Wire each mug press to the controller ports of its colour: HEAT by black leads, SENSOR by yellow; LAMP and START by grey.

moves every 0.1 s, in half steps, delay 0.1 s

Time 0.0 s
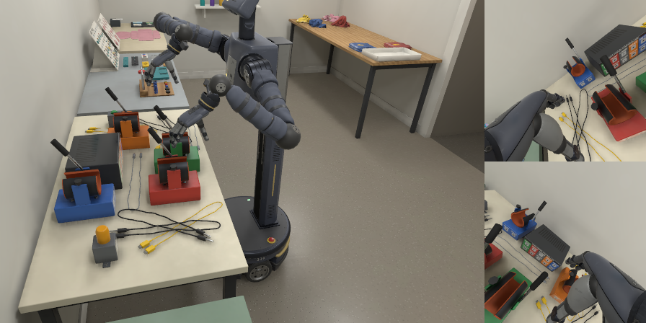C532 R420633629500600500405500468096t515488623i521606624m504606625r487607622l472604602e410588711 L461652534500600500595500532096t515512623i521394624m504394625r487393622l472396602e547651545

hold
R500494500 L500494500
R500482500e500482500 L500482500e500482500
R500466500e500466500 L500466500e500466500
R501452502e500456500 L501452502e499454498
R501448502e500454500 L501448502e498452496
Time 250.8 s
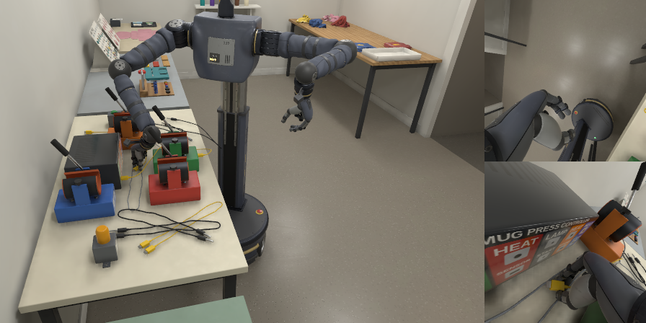C532 R390724604492599493435500576016t514528625i525559627m507561625r490540565l479539559e375624633 L550645560445574539421438507027t515474624i524432626m506432625r490460566l478461560e603590608

R499506503t501500499i500511497m500508500
Rt501500499i499506499m500507501
Ri499501499
Rt501503500i499502501m500505502
Rt501512497i499497499m500498500r500500499l500500499
Rt502523493i499491498m500492498r500500497l501500497
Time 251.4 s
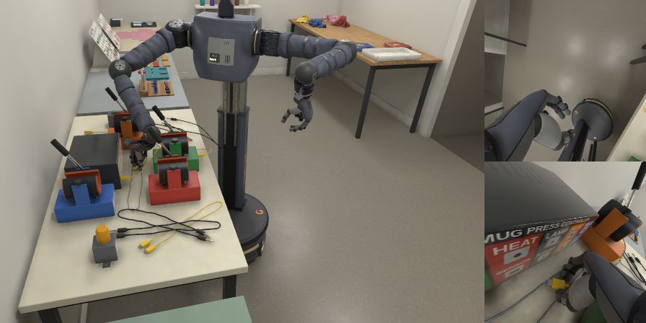C532 R390725604492599493435500576024t515528624i524568625m506566624r490540566l479539560e375624633 L550645560445574539421438507027t515474624i524432626m506432625r490460566l478461560e603590608

Rt503528489i499487496m499488496
Rt502519493i499491498m499491497r500500497
Rt501511497i499494499m500495499r500500497l501500497
Rt500507498i499495499m500496500
Rt500505499i500496499m500497500r500500497
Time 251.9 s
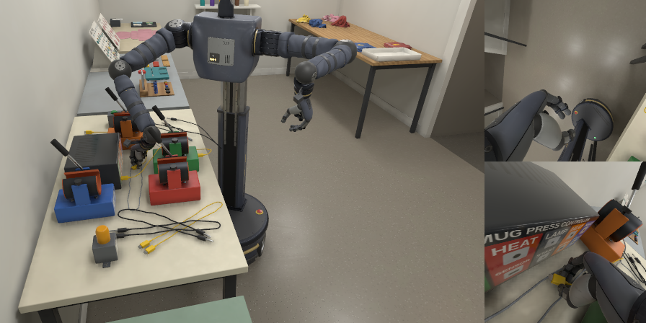C532 R390725604492599493435500576011t516539622i523566625m506563623r490540562l479539556e375624633 L550645560445574539421438507027t515474624i524432626m506432625r490460566l478461560e603590608

Rt500502500i500497500m500498501r500500497l500500498
Rt500501500i500498500m500499501l500500498
Rt499500500i500499500m500500501r500501498l500501499
Rr500501500l500501500
Rt499498500i501500500m500502501r500500501l500500501
R500502500t500493501i500501500m500504501r499501504l500500502
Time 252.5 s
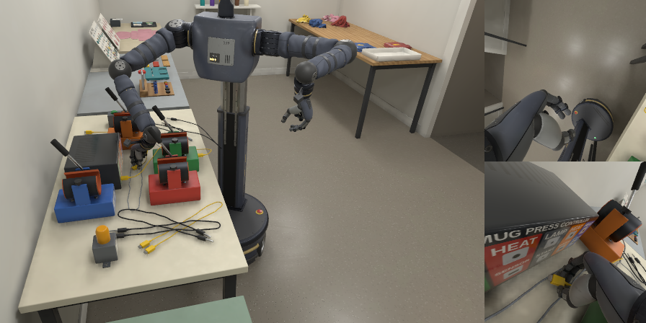C532 R390725605492599493435500576013t515536623i523565625m506562624r491540558l479540553e375624633 L550645560445574539421438507027t515474624i524432626m506432625r490460566l478461560e603590608

Rt500491501i500502500m500505501r500500505l500499505
R499500503500502500500m500506502r500500504
R498502505500512500500t500493501m501506502r500500502l500499504
R497502503499518498500m501505502r500500502
R499504503499514498500r500500502
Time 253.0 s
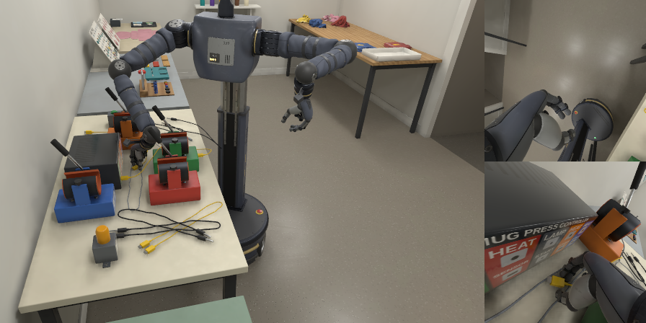C532 R389725605492599494440500580025t515527624i524567625m506566624r490540564l478539559e375624633 L550645560445574539421438507027t515474624i524432626m506432625r490460566l478461560e603590608

R499506503t500506500i500497500m500498501
R499508503m500497501
Ri500496501
Rt500506500i500496501m500496501
Rt500505500i500496500
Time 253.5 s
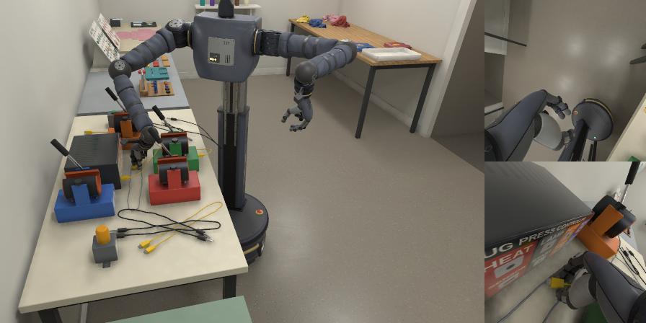C532 R389724605492599494443500582019t515530625i524565625m507564625r490540566l478539559e375625634 L550645560445574539422438507027t515474624i524432626m506432625r490460566l478461560e603590608

Rt500506500i500493500m500496501
Rt500502499i500495499m500496500
Rt500504499i500498499m499500500
Rt501517494i499493497m499496498r500500499l501501499
Rt503528489i498489495m499491496r500500497l501500497
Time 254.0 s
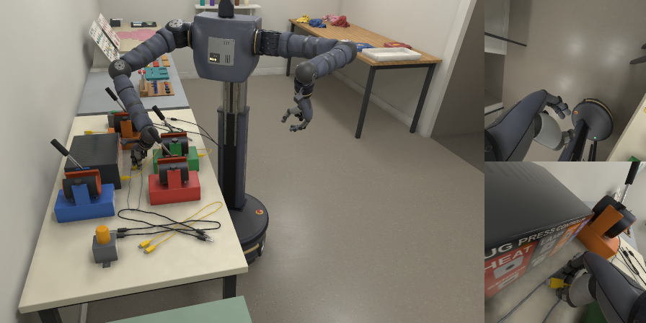C532 R389724605492599494443501582014t515532625i524560626m506561625r490540566l478539559e374625634 L550645560445574539422438507027t515474624i524432626m506432625r490460566l478461560e603590608

Rt504533485i497485494m499487494l501501497
Rr500500497
Rr500500497l501500498
R501502502l500500498
R501488502r500500497l500500498
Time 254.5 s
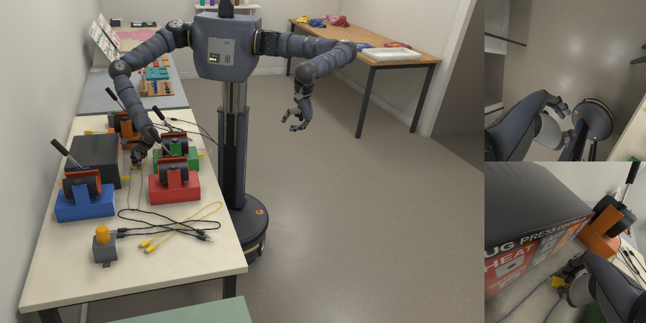C532 R389725605492599493443501582010t515535624i524561625m506560624r490540562l479540556e375625634 L550645560445574539421438507027t515474624i524432626m506432625r490460566l478461560e603590608

R499468498500498500500
R498450490500492500500r499501497l500501498
R501446487500486500500t503522492i498488496m500492497l500501498
R503460488500482500500t503521492l500501498
R504480489500484500500r500501498l500501498
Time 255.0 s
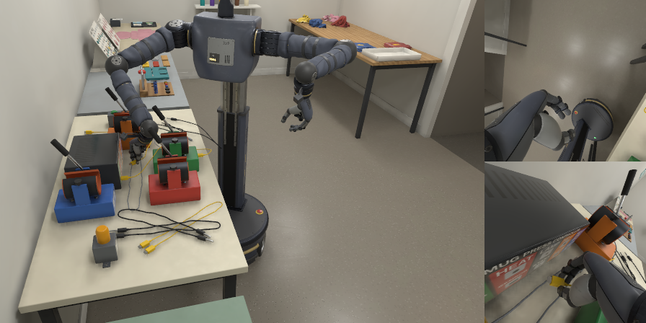C532 R389716603492599493438501579010t515536624i524561626m506560624r490541558l479540553e372619634 L550645560445574539421438507027t515474624i524432626m506432625r490460566l478461560e603590608

R502492495
hold
R500500500t502522492r500502499
hold
hold
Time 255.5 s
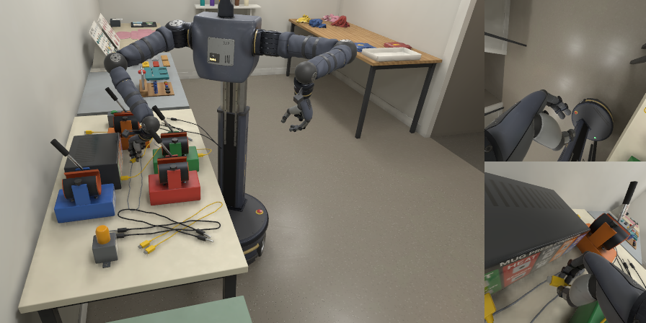C532 R390713602493599493433501574010t515536624i524562626m506560624r490543555l478541551e371617633 L550645560445574539421438507027t515474624i524432626m506432625r490460566l478461560e603590608

hold
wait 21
R496494486495510498500
R494492470489522496500
R492502457484534494500
R495516454482540493500
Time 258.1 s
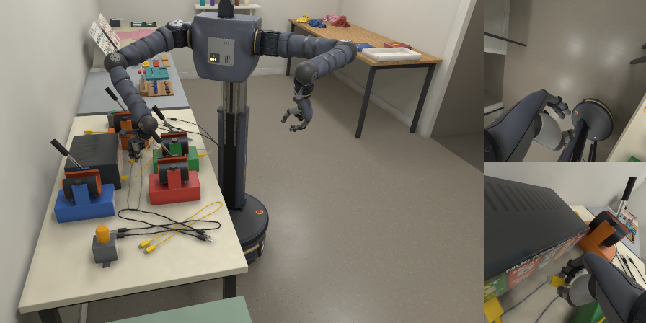C532 R389712598494599488442506581010t515536624i524562626m506560624r490543555l478541551e371617634 L550645560445574539421438507027t515474624i524432626m506432625r490460566l478461560e603590608

R495524454480538494500t503523490i498486495m500491496
R494524457482532495500t503526489i498485495m500489496
R488516468488522497500t502522492i498487496m500491497
R482508479493510499500m499491496
R485502491
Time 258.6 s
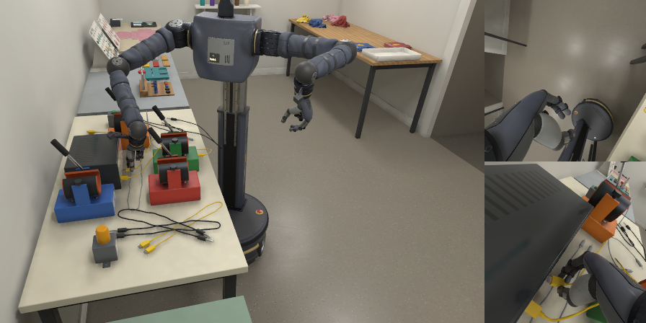C532 R387717587493597476467520592010t515536624i524562626m507560625r490543555l478541551e374622633 L550645560445574539421438507027t515474624i524432626m506432625r490460566l478461560e603590608

R492500497t503522491i498486495
Rt505526490i498485495m499489495
Rt506528488i498484494m499487495
Rt506531486i497483494m500486494
R493500499i497483493
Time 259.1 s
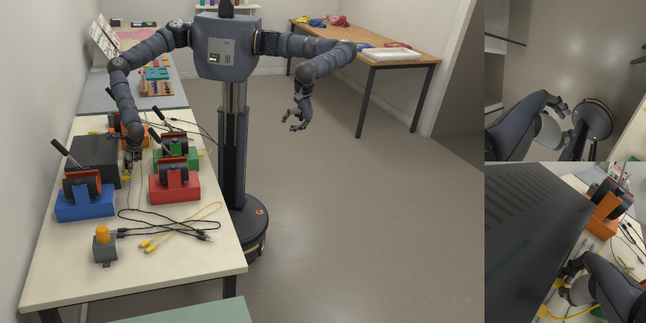C532 R386717586494597476468521592009t512536624i524561626m505561625r490543555l478541551e374622633 L550645560445574539421438507027t515474624i524432626m506432625r490460566l478461560e603590608

R490500498
R488498497
R484498494
R482498493
R478498490
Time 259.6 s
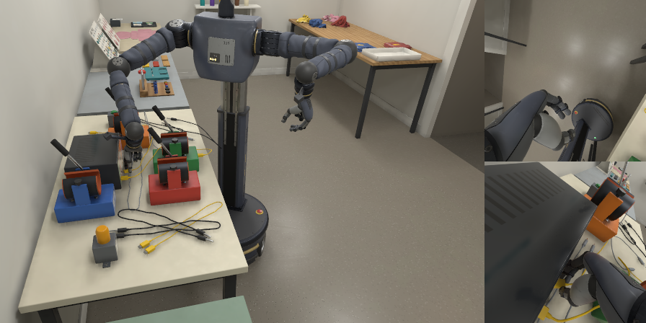C532 R385718586494597476468521592008t510537624i524560626m507560625r490543555l478541551e374622633 L550645560445574539422438507027t515474624i524432626m506432625r490460566l478461560e603590608

R475498487
R473498483
R472496481
R474496481497500503500
R474496481
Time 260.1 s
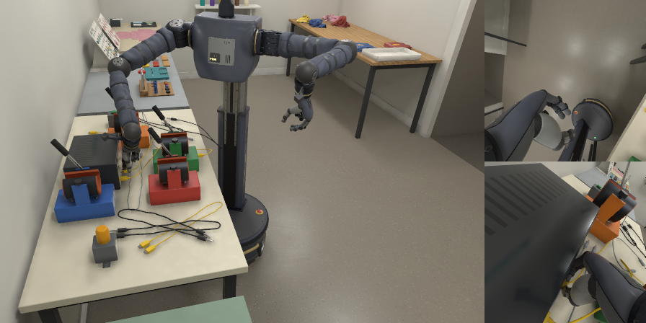C532 R383718586494597477468520592007t506540622i525560626m507564626r490543555l478541551e374622633 L550645561445574539422438507027t515474624i524432626m506432625r490460566l478461560e603590608

R474496481
R477496482
hold
R493496488
R501496493
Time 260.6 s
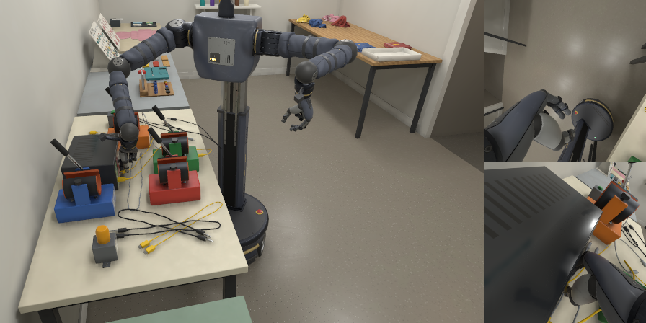C532 R381718585494597477468520593005t503542622i525559625m508565626r490543555l478541551e374622633 L550645560445574539422438507027t515474624i524432626m506432625r490460566l478461560e603590608

R500496496
R498496496
hold
Rt513526488i496484494m497481492
R499498498
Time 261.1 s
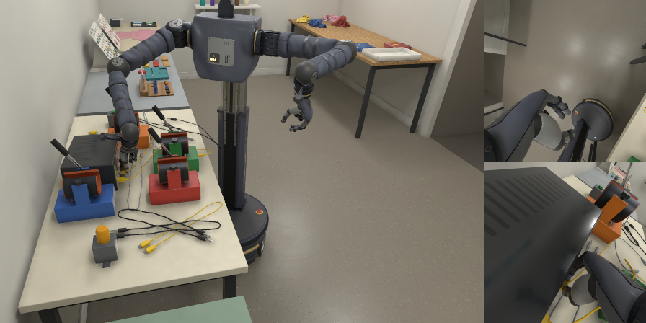C532 R381718584493597476468521592006t505541622i525559625m508564626r490543555l478541551e374622633 L550645560445574539421438507027t515474624i524432626m506432625r490460566l478461560e603590608

R503498501
R507498506
R507498506t513526489i497485494m500484493
Rt511520493i497488496m500487495
hold
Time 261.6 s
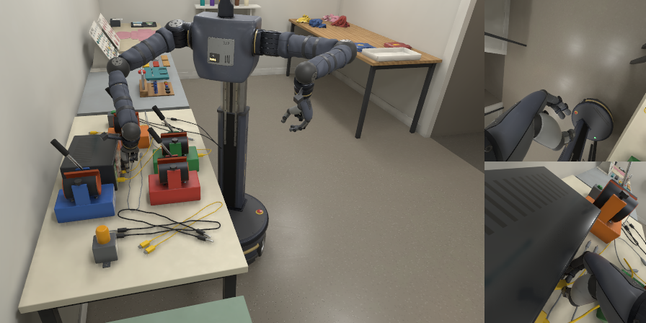C532 R382717585493597475467521592007t506539623i525559626m505562626r490543555l478541551e374621633 L550645560445574539421438507027t515474624i524432626m506432625r490460566l478461560e603590608

hold
Rm500488495
hold
hold
R506500504t509521492m500489495
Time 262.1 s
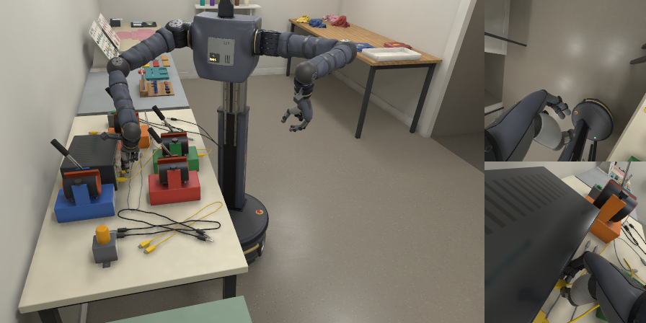C532 R382717585493597475467521592008t508537624i524560626m506561626r490543555l478541551e374621633 L550645560445574539421438507027t515474624i524432626m506432625r490460566l478461560e603590608

R513500505t509520493
R516500506
R518500505
R518500505i498488496
R515500504
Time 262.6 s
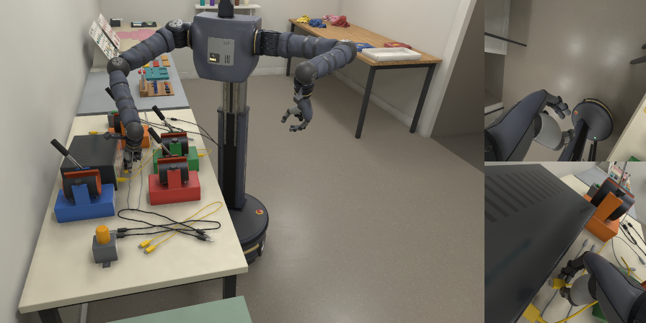C532 R386717586493597475467521592009t509537624i524560626m507561626r490543555l478541551e374622633 L550645560445574539421438507027t515474624i524432626m506432625r490460566l478461560e603590608

R508500503
hold
hold
R500490511504494500500t507520493m499490496
R499480522510486502500
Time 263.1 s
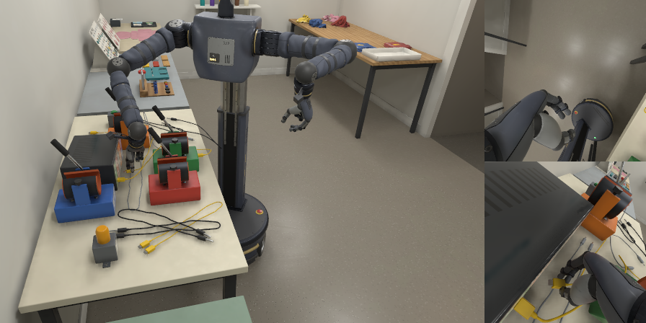C532 R388717586493597475467521592008t510537624i525560626m507561625r490543555l478541551e374622633 L550645560445574539421438507027t515474624i524432626m506432625r490460566l478461560e603590608

R499476533515476504500
R504478540519468505500
R506486539519468505500t507519493
R505492533518470505500t507522492i497487495m499489495
R504500524513476505500t507519493i497488496m499490496e507492491
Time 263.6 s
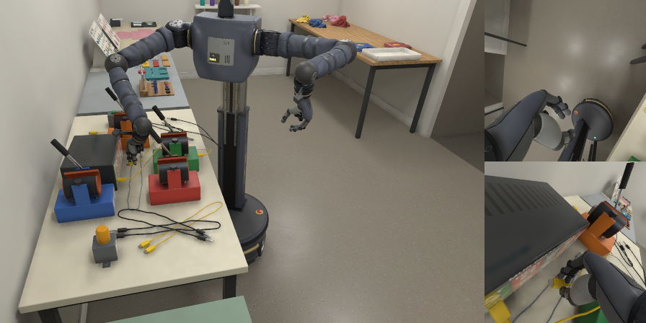C532 R388712595494599487447507584009t510537624i525560626m507561626r490543555l478541551e372618634 L550645560445574539421438507027t515474624i524432626m506432625r490460566l478461560e603590608

R505502515509484505500
R503502507
hold
hold
hold
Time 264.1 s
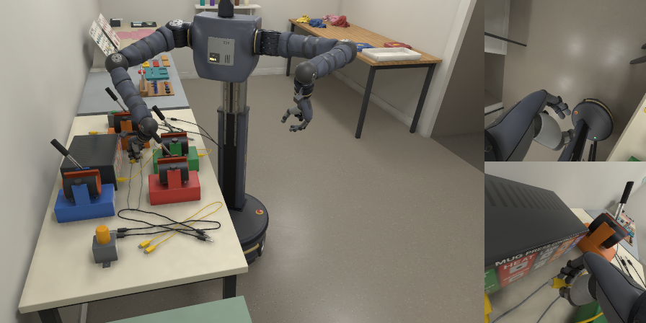C532 R389713599492599493436500577009t510536624i525560626m506560626r490543555l478541551e373617632 L550645560445574539421438507027t515474624i524432626m506432625r490460566l478461560e603590608

hold
hold
hold
R492510517
R485522535
R487534549
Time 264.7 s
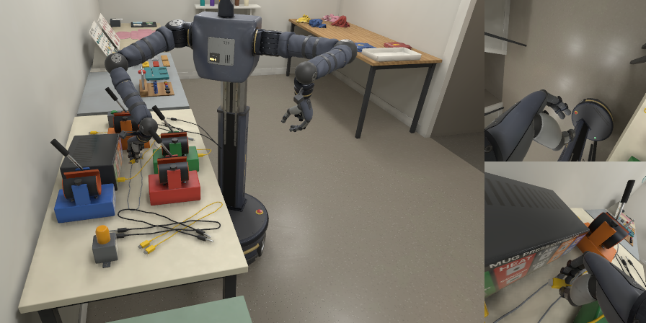C532 R388714602492599493437500577009t510536624i525560626m506560625r490543555l478541551e372617633 L550645560445574539421438507027t515474624i524432626m506432625r490460566l478461560e603590608

R492540552
R498542536
R502540519
R503526507
R501512502i497489496m500491496
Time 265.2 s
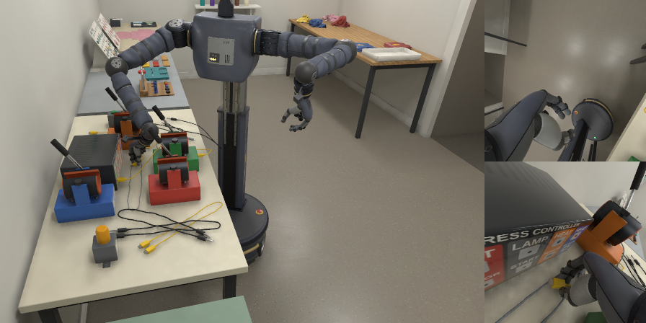C532 R387724611492599493437500577009t510535624i525559626m506559625r490543555l478541551e371623637 L550645560445574539421438507027t515474624i524432626m506432625r490460566l478461560e603590608

Rt506514496i498494498m500495498r500499502l500499501
Rt505502499i499501499m500502500r500498506l501498505
R501506502t505494500i500506500m500506501r500498509l501497506
Rt504493500i500506500m500507501r500498507l501499507
Rt504493500i499505499m500507501r500499505l500500504
